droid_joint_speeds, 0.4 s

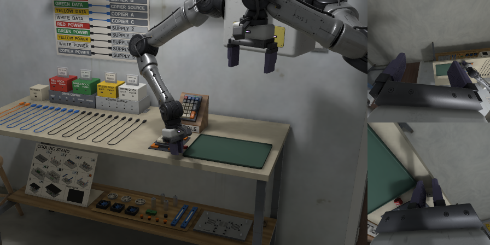R joints 17 60 -86 110 29 -43 -14, 193 -283 35, 2 18 -98, 100 -10 0, 18. L joints 77 41 -58 102 85 -115 57, 524 226 538, 0 0 -100, 0 -100 0, 94. Torso joints 587. Base. Camera 1516 783 800, -74 -58 -35, -62 79 1

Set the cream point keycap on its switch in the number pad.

[-0.46, 0.21, 0.46, 0.28, -0.36, -0.09, 1.33, 0.85, 0.00, 0.00, 0.00, 0.00, 0.00, 0.00, 0.00, 0.00, 0.000, 0.000, 0.000, 0.000]
